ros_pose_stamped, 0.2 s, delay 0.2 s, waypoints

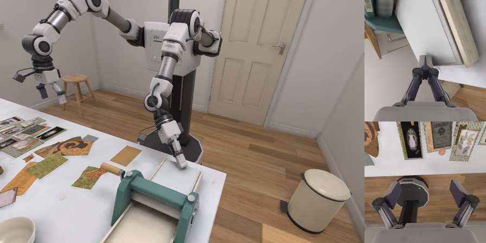R 680 -249 114, 0 0 -100, 0 -100 0, 96. L 722 360 55, 39 65 -65, -45 -48 -76, 0. Camera 1144 501 457, -82 -30 -49, -38 92 7
right_pose: {position: {x: 0.6798, y: -0.2489, z: 0.1143}, orientation: {x: 1.000, y: 0.000, z: -0.001, w: 0.000}}
right_gripper: {position: 0.0960}
left_pose: {position: {x: 0.7223, y: 0.3600, z: 0.0552}, orientation: {x: -0.856, y: 0.303, z: -0.084, w: 0.412}}
left_gripper: {position: 0.0000}

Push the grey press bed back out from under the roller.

right_pose: {position: {x: 0.6797, y: -0.2479, z: 0.1150}, orientation: {x: 1.000, y: 0.000, z: -0.001, w: 0.001}}
left_pose: {position: {x: 0.7084, y: 0.3518, z: 0.0625}, orientation: {x: -0.858, y: 0.306, z: -0.075, w: 0.406}}
